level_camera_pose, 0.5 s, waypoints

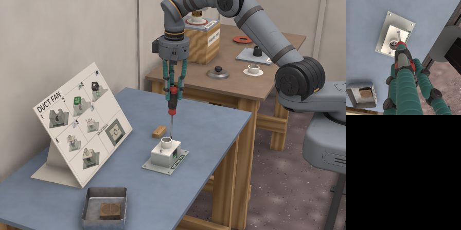R 13 732 1596, 0 100 0, 74 0 68, 31. Base. Camera 1792, 1 45 89, 100 -2 0
R503683649500600500574500568031 B500500500

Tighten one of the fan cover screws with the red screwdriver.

R503683651499600500468500595000
